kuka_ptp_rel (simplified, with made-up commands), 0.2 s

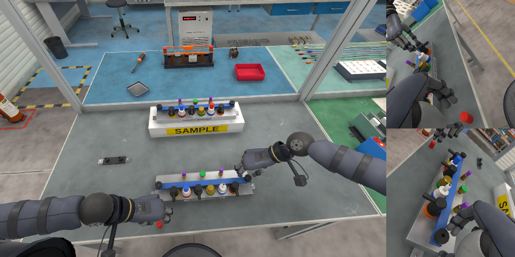R joints 55 52 -84 99 97 -49 -62, 438 -155 67, 3 0 -100, -9 100 -1, 33, tips 15 24 125, 19 75 126, 6 70 125, -10 40 66, -21 39 59. L joints 7 67 -64 136 30 -36 3, 240 141 58, 1 -3 -100, -38 93 -3, 29, tips 15 -25 125, 23 -69 125, 7 -69 125, -10 -40 66, -21 -39 59. Torso joints 848. Base. Camera 131 11 693, 62 8 -78, 14 -99 0

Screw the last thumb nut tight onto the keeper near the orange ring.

R: PTP_REL {A1 1.39, A2 -3.92, A3 0.52, A4 -5.25, A5 4.53, A6 -10.22, A7 -14.76}
R: GRIP(29.1)
R: SET_index({index_x 0.7, index_y -2.6, index_z 0.0})
L: PTP_REL {A1 -0.14, A2 -0.18, A3 0.05, A4 0.15, A5 -0.40, A6 -0.32, A7 0.22}
L: GRIP(28.3)
